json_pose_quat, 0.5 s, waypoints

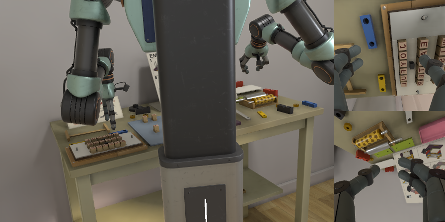R 470 -326 202, 64 -6 -77, 11 99 1, 29, tips 0 -24 146, 12 22 147, -12 22 147. L 308 263 82, 0 -1 -100, -98 -19 0, 92, tips 0 57 146, 12 -52 147, -12 -51 146. Base. Camera -900 119 479, 95 -5 -30, -8 -99 -7
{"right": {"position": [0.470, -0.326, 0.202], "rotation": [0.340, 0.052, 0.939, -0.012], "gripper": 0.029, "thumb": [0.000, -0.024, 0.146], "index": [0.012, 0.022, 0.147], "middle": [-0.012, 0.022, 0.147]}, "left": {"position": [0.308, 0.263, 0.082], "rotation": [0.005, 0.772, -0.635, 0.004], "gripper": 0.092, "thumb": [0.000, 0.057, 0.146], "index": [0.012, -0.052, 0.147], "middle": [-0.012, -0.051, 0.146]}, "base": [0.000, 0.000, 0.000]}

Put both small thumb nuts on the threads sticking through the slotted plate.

{"right": {"position": [0.495, -0.454, 0.152], "rotation": [0.144, 0.116, 0.983, -0.015]}, "left": {"position": [0.431, 0.231, 0.083], "rotation": [-0.003, 0.687, -0.726, 0.005], "gripper": 0.057, "thumb": [0.000, 0.042, 0.146], "index": [0.012, -0.030, 0.147], "middle": [-0.012, -0.029, 0.146]}}
